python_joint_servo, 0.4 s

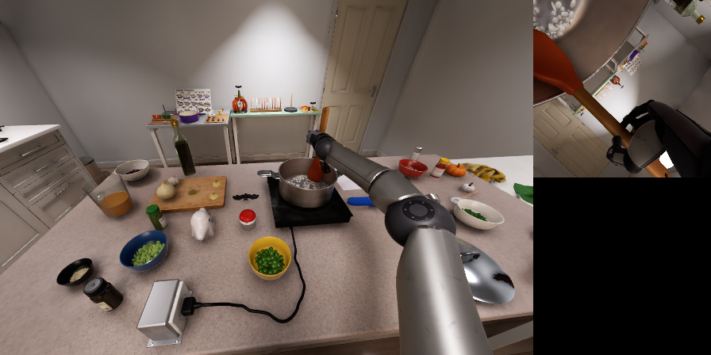R joints 112 31 57 50 -138 -23 -6, 790 -298 1179, 67 -72 -18, 73 68 -1, 7, tips 14 25 90, 15 52 91, 5 38 53, -8 37 47. Torso joints 776. Base. Head -6 35. Camera 140 -11 1465, 81 -8 -58, -10 -99 0
arm.servo_j([1.955, 0.534, 0.996, 0.876, -2.410, -0.406, -0.101])
arm.gripper.move(0.007)
arm.move_thumb(0.014, 0.025, 0.090)
arm.move_index(0.015, 0.052, 0.091)
arm.move_middle(0.005, 0.038, 0.053)
arm.move_ring(-0.008, 0.037, 0.047)
torso.move(0.776)
base.move(0.000, 0.000, 0.000)
head.move(-0.100, 0.617)

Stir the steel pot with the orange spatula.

arm.servo_j([1.953, 0.443, 1.043, 0.953, -2.502, -0.567, 0.011])
arm.gripper.move(0.000)
arm.move_thumb(0.018, 0.048, 0.076)
arm.move_index(0.020, 0.029, 0.075)
